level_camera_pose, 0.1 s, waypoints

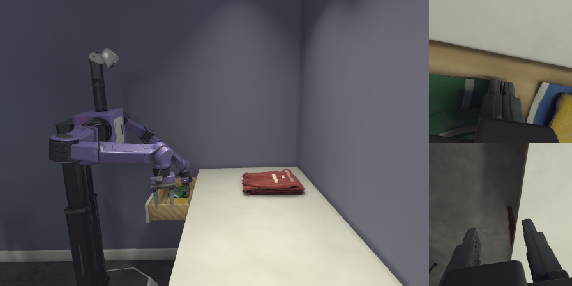R -219 472 1065, 0 100 0, 97 0 24, 51. L -210 747 1860, 13 99 0, -1 0 -100, 4. Base. Camera 1456, -1 21 98, 100 3 0
R445618516500600500597500524051 L447687715513599500499500400004 B500500500

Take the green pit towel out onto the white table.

L445681719509600501505500400000
